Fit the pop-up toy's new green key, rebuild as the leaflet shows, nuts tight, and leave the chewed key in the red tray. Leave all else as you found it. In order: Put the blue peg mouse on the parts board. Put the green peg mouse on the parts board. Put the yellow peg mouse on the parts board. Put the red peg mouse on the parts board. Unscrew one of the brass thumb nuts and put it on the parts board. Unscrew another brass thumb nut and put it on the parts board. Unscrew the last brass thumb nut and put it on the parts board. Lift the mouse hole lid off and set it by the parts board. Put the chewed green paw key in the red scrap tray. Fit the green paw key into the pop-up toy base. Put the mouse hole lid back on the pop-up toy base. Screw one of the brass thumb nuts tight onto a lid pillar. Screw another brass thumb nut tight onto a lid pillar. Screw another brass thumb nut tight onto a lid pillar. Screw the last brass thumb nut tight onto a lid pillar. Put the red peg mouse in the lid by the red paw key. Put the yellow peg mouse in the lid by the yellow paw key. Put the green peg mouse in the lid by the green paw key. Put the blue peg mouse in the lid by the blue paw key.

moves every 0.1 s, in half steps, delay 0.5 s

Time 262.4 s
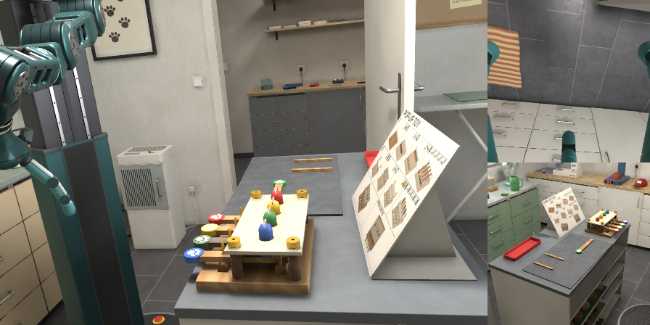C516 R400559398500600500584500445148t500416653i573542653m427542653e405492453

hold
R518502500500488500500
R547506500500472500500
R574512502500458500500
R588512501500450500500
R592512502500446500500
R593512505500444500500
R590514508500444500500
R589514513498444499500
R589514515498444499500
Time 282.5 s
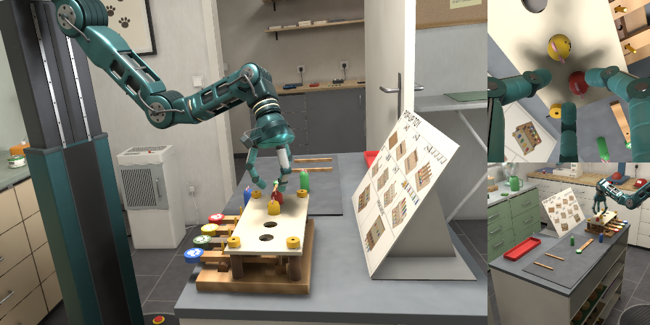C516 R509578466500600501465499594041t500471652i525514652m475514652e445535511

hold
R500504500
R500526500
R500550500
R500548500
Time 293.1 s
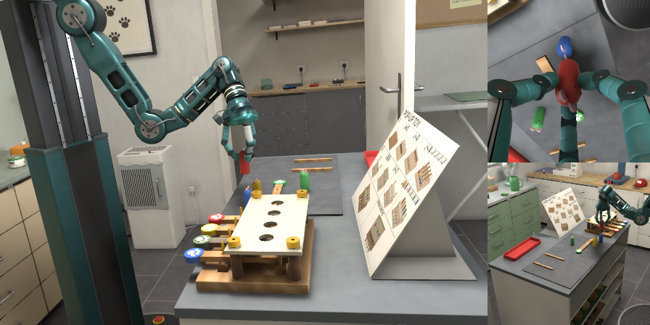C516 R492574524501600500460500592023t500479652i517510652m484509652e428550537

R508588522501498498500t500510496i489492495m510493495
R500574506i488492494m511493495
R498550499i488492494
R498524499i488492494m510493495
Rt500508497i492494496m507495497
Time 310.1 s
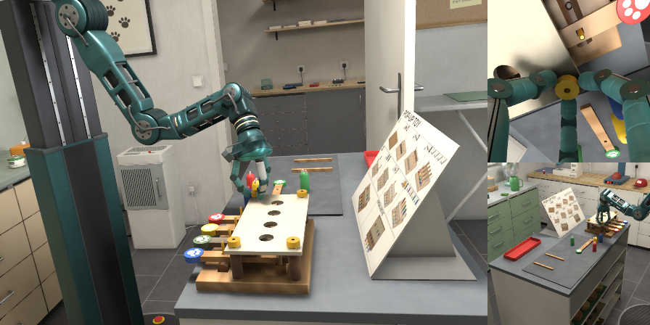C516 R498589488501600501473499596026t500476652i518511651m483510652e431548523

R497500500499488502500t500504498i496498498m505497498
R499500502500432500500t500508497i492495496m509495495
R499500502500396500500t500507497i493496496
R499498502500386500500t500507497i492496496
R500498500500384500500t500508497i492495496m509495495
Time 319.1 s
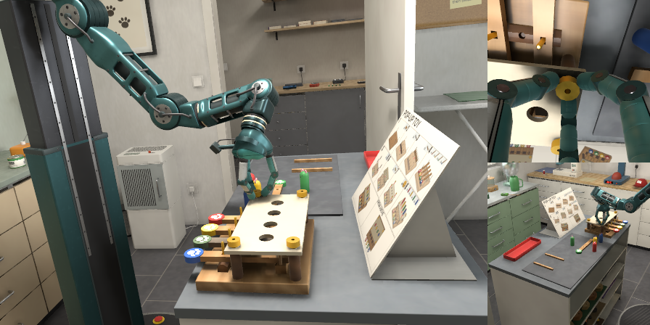C516 R498589488500600500552500585021t500480652i516509652m484509653e445538520

R500498500500384497500
R500498500500408497500t500504499i495497498m505497498
R503498500500454497500t500500501i500500501m500500501
R502498501500512500500t500499500i501500500m499501500
R502500501500568500500t500498499i501501499m499501499
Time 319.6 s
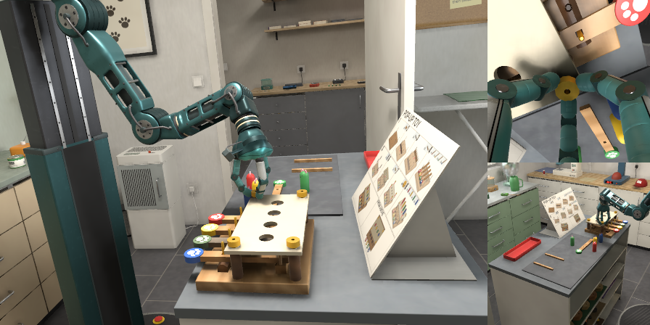C516 R498589488499600501454499589019t500480652i515509651m485508652e431547523

R502502501500604500500t500498499i501501499m498501499
R501500498500616500500t500497500i502501500m498501500
R500498500499616502500t500498500i502501500m498501500
R500498500499618502500
R500500500499618502500t500504501i497498501m503498501
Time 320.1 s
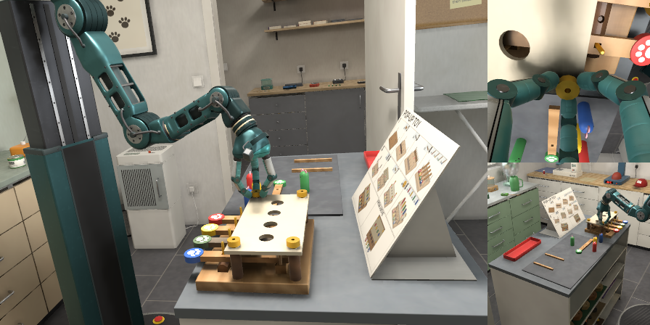C516 R498589488500600500423499563023t500479653i517510652m484509652e426550522

R500500497500616503500i497498501m503498501
R500498497500590503500t500504500
R500498500499548502500i499499499m502499499
R499500502500488500500t500505498i494497497m506496497
R499500502502430501500t500508496i490494494m511494494
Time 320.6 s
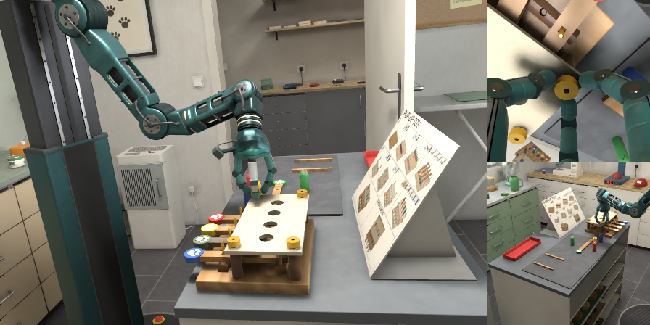C516 R498589488501600501515499599028t500476652i519511652m482510652e437544523

R497498500500396500500t500509496
R497498500500386500500t500509496i490494495m511494494
R500498500498384499500t500509496m511493494
R500498500498382499500
R500498500500382497500i490494495
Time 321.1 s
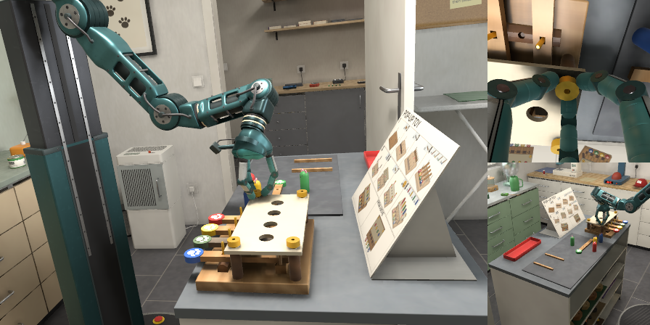C516 R499589488500600500552499585021t500480653i515509652m484509652e445538520

R500498500501384498500
R501498498500410497500t500505498i495497497m505497497
R503498500500456497500t500501500i499500500m499500500
R502498501500514500500t500499500i501500500
R502498501500568500500t500498500i501501500m499501500
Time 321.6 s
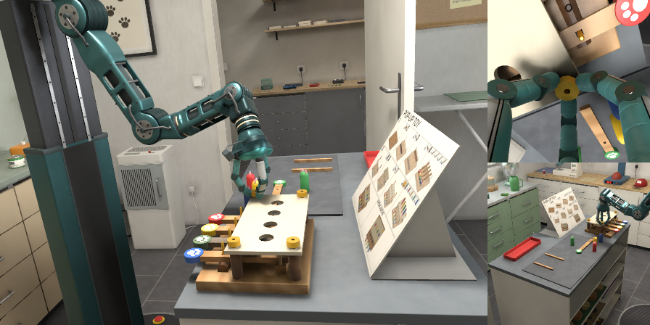C516 R498589488499600500453499588019t500480652i515509652m485508652e431547523

R502500501500602500500t500497500i501501500m499501500
R500500500500614500500t500497500i502501500m498501500
R500500500499616502500t500497500i502501500m497501500
R501500498499618502500t500499500i503502500m497502500
R501500498499618502500t500505500i496498500m503498500
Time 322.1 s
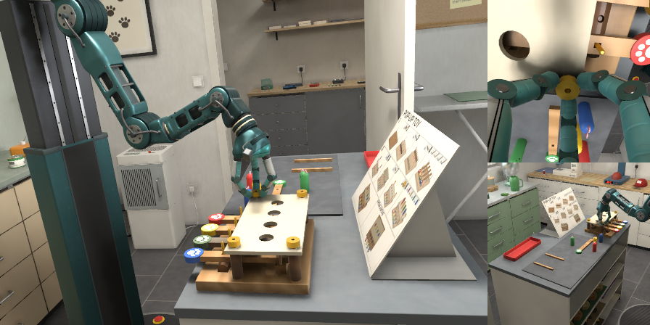C516 R498589488500600500423500564023t500479653i517510652m484509652e426550522

R498500499500616503500t500505500i496498500
R498498499500590503500t500505500
R498498499499546502500t500501499i499499499m501499499
Rt500505498i495497497m506497497
Rt500508496i490494495m510494494
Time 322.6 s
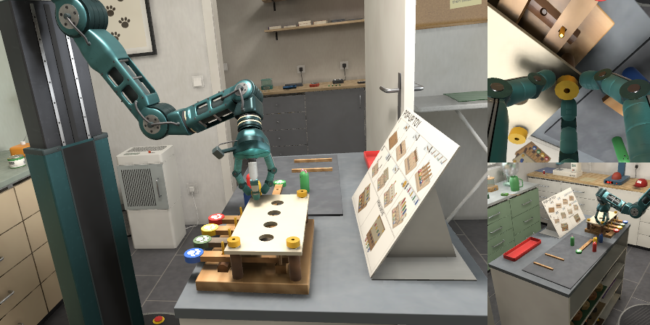C516 R498589488501600500515499599029t500475653i520511652m481511652e437544523

R500498500502500501500t500509496i489494494m513493493
hold
Rt500507497i492496496m510494495
Rt500505498i494497498m508496497
Ri494497497
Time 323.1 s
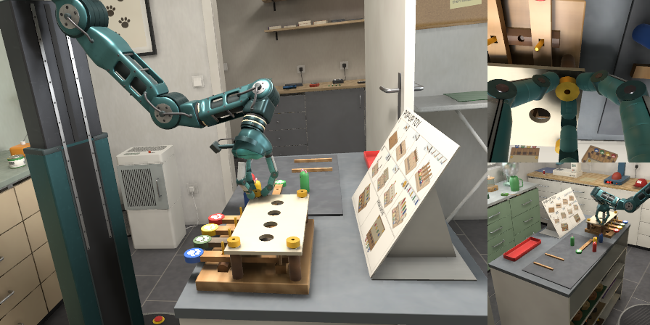C516 R498589488500600500562500578021t500480652i515509652m483510652e446537520

Ri494497497m508495496
R497496500
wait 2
R497498500500454500500t500507497i492496496m510494495
R497498500501408498500t500506497i493497496m509495495
R497496500500386497500i494497497m508495496
R499498502498384499500i493497496m509495495
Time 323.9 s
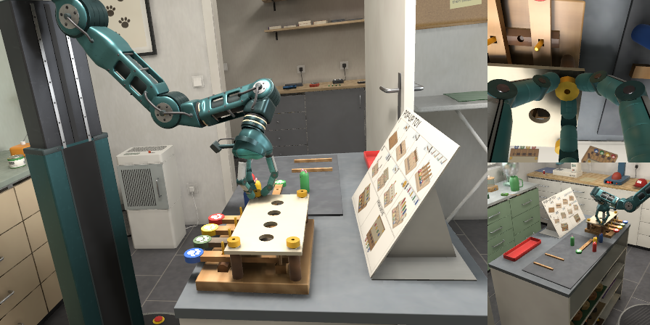C516 R498589488500600500562500578020t500480652i515509652m484509652e446537520

R499498502498382499500t500508497i492496496m510494495
R500498500500384500500t500509496i490495495m511493494
R500496500501384498500i491495495
R500496500500392497500t500507498i493497497m508495496
R502496501500432497500t500502499i498499499m503498499
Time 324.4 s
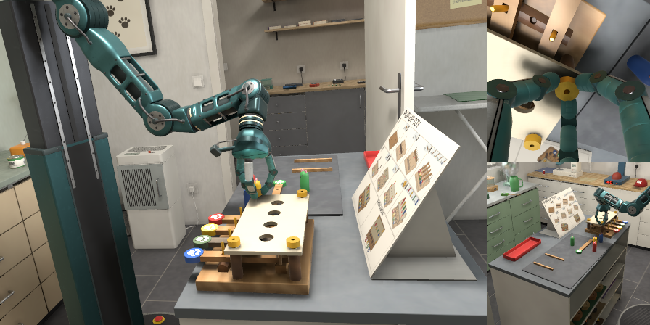C516 R498589488500600501515499599020t500480652i515508651m484509652e438543522

R502496501500482497500t500499500i501500500m499500500
R502498501501540498500t500498500m499501500
R500500503500588500500t500498500i501501500m498501500
R500500500500610500500t500498500i502501500m498501500
R500500500500616500500t500498500m498501500
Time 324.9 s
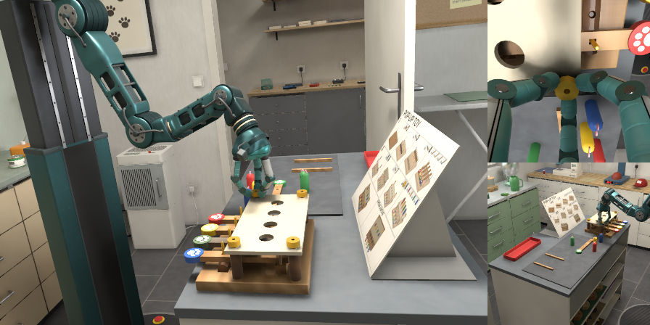C516 R498589487499600500423499563019t500480652i515508651m485509652e426550522

R500500500499616502500i501501499
R500500500500616503500t500503500i499499500m502499500
R500500500500616503500t500505500i497498501m504498500
R501500498499610502500t500505500i498499501
R501498498499570502500t500501500i501500500m501500500
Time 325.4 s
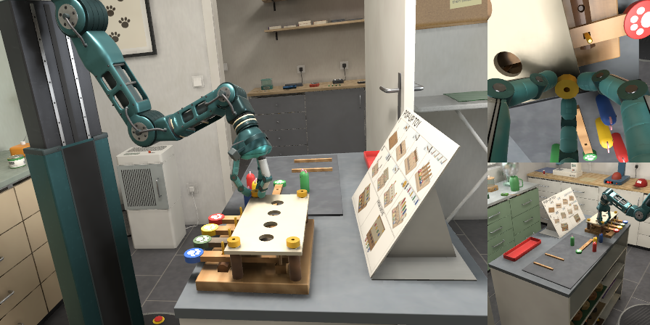C516 R498588488500600501454500589025t500477652i517510652m483510652e429548523

R498498499502520501500t500503498i497498497m505497497
R497500500502458501500t500507496i492495495m510494494
R497500500500410500500t500509495i489494494m512493493
R499498502500386500500
R499498502498382499500t500508497i491495496
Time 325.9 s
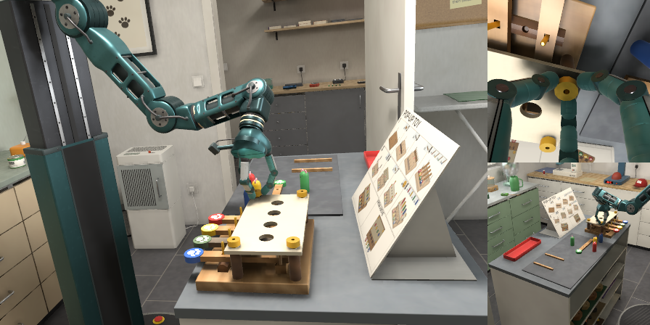C516 R498588488501600500553500585023t500479653i516509653m483510653e444539521

R497498500498382499500m510494495
R500498500500382497500
R500498500500382497500
R500498500500390497500t500506497i494496497m507496496
R502498501500432497500t500502499i498499499m502499499
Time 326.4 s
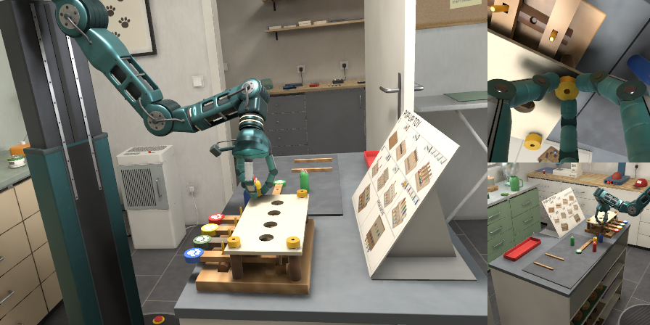C516 R498589488500600501515499599019t500480651i515508651m485509651e439543522

R502498501500482497500t500499500i501500500m499500500
R502498501500542500500t500499500m499501500
R500498503500588500500t500498500i501501500m498501500
R502500501500610500500t500498500i502501500m498501500
R501500498500614500500
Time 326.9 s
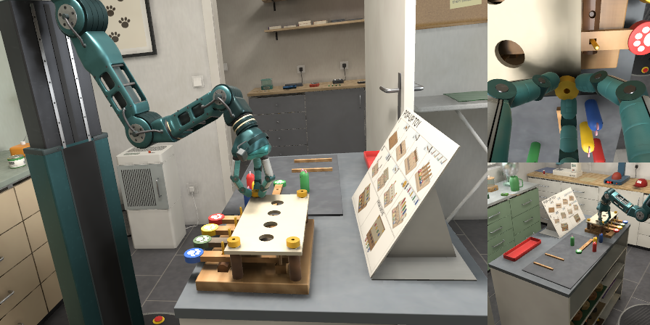C516 R498588488499600500429499570019t500480652i515508651m485509651e426550522

R501500498499616502500
R500498500499616502500t500502500i500500501m501500501
R500498500499616502500t500504500i498499501m503498501
R501500498500608500500
R501500498500570500500t500504500i497498500
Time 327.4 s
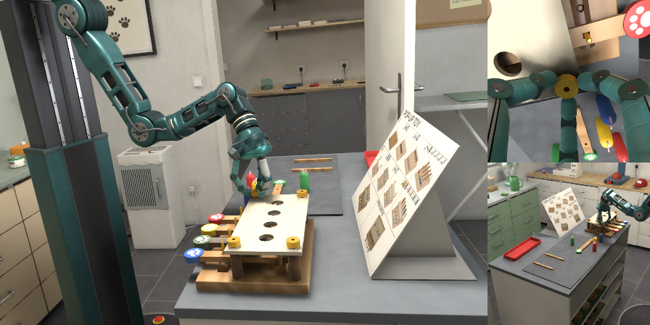C516 R498588488500600501454499589025t500476652i517510651m483510652e429548523

R500500500502520501500t500501499m503498498
R499500502502458501500t500504498i494497497m507496496
R499500502500410500500t500506497i493496496m510494495
R497498500500386500500i492496496
R497498500500382500500t500508497i492495496m510494495
